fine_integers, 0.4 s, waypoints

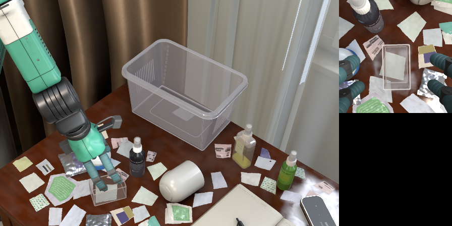R 395 457 107, -9 33 -94, 96 27 0, 83, tips 18 -50 147, 18 49 147, -18 49 147, -18 -49 147. Camera 1154 497 1014, -71 10 -69, 9 99 5
39536,45678,10743,-17236,-22639,-3024,8323,1842,-4991,14698,1842,4931,14674,-1842,4931,14674,-1842,-4934,14673

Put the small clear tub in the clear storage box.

39563,45783,9171,-17238,-22640,-3028,7128,1842,-4291,14698,1842,4431,14674,-1842,4431,14674,-1842,-4434,14673
